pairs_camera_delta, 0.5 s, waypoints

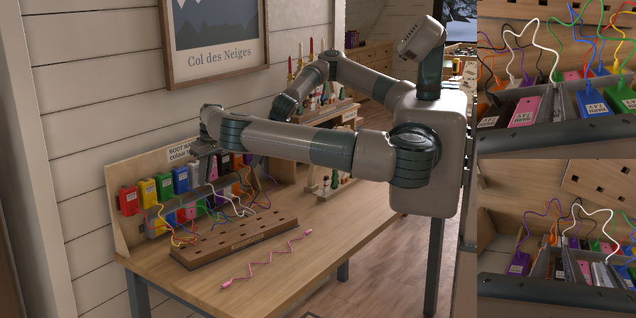R 68 12 1767, -33 73 60, -67 27 -69, 26. L -123 78 1724, -14 87 48, -67 27 -69, 11. Base. Camera 784, -5 -94 -32

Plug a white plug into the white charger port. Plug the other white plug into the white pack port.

R: position x=+0 y=+0 z=+0 rotation rx=+0.2 ry=+0.3 rz=-0.2 | L: position x=-11 y=-4 z=+9 rotation rx=+0.4 ry=-0.4 rz=+0.1 grip=-11 | base forward=+0 left=+0 turn_left=+0.0
